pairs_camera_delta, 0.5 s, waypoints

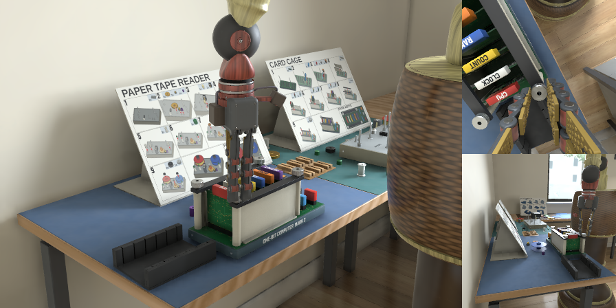R 9 62 1043, 0 95 32, 35 30 -89, 23. Base. Camera 538, -1 -95 -32

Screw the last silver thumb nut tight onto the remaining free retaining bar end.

position x=+2 y=+0 z=+0 rotation rx=-0.2 ry=+61.4 rz=+20.8 grip=-4 | base forward=+0 left=+0 turn_left=+0.0
